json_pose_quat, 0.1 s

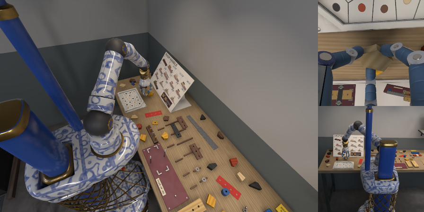R 417 398 57, 1 0 -100, 54 84 0, 33, tips 0 -22 146, 22 12 146, -23 13 146. Base. Camera 116 -417 842, 32 60 -74, 90 -43 4
{"arm": {"position": [0.417, 0.398, 0.057], "rotation": [0.004, 0.283, 0.959, 0.001], "gripper": 0.033, "thumb": [0.000, -0.022, 0.146], "index": [0.022, 0.012, 0.146], "middle": [-0.023, 0.013, 0.146]}, "base": [0.000, 0.000, 0.000]}

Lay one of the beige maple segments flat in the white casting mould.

{"arm": {"position": [0.388, 0.421, 0.056], "rotation": [0.001, 0.442, 0.897, 0.001], "gripper": 0.018, "thumb": [0.000, -0.010, 0.141], "index": [0.005, 0.004, 0.138], "middle": [-0.005, 0.003, 0.138]}}
